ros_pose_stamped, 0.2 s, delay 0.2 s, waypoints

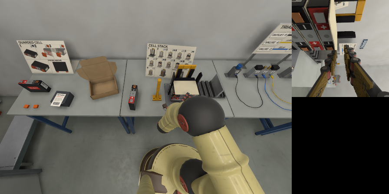R 489 -14 204, 85 -53 -1, 1 1 100, 19. Base. Camera 39 204 898, 50 9 -86, 17 -98 0
pose: {position: {x: 0.4894, y: -0.0138, z: 0.2044}, orientation: {x: 0.618, y: 0.349, z: 0.338, w: 0.618}}
gripper: {position: 0.0190}
base: {forward: 0.0000, left: 0.0000, turn_left: 0.000}

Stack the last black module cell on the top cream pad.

pose: {position: {x: 0.5203, y: -0.0070, z: 0.2050}, orientation: {x: 0.617, y: 0.349, z: 0.340, w: 0.617}}
base: {forward: -0.0003, left: 0.0001, turn_left: 0.000}
